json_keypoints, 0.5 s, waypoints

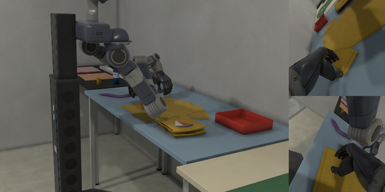R 290 67 93, 0 -1 -100, 23 97 -1, 36, tips 15 21 124, 21 72 125, 4 72 125, -12 73 122, -28 75 109. L 587 230 41, 9 1 -100, -9 100 0, 40, tips 15 -19 125, 21 -74 125, 4 -75 125, -12 -75 122, -27 -77 109. Base. Camera -499 -1603 564, 45 86 -25, 89 -46 2
{"right": {"points": [289.5, 68.1, 212.6, 283.2, 40.0, 92.8, 295.9, 94.4, 92.4], "thumb": [14.8, 21.3, 124.4], "index": [21.0, 72.0, 125.1], "middle": [4.1, 72.4, 125.4], "ring": [-12.4, 72.8, 121.7], "little": [-27.5, 74.7, 109.0]}, "left": {"points": [577.2, 228.4, 160.4, 584.7, 259.7, 40.9, 590.2, 199.5, 40.8], "thumb": [15.2, -19.0, 124.6], "index": [21.0, -74.1, 125.2], "middle": [4.1, -74.8, 125.0], "ring": [-12.4, -74.9, 121.7], "little": [-27.4, -77.0, 108.7]}, "base": [0.0, 0.0, 0.000]}

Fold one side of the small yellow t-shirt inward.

{"right": {"points": [271.5, 143.7, 157.2, 270.8, 116.0, 37.1, 271.8, 172.0, 37.2], "thumb": [15.1, 21.7, 124.4], "index": [21.0, 72.8, 125.5], "ring": [-12.5, 72.8, 121.8], "little": [-27.5, 74.6, 109.0]}, "left": {"points": [579.5, 232.8, 155.3, 588.1, 263.3, 35.7, 591.0, 203.1, 35.7], "thumb": [15.1, -19.1, 124.7], "index": [21.0, -73.7, 125.1], "middle": [4.1, -75.2, 124.2], "ring": [-12.4, -74.7, 121.7], "little": [-27.4, -76.9, 108.7]}, "base": [0.1, -0.1, 0.000]}
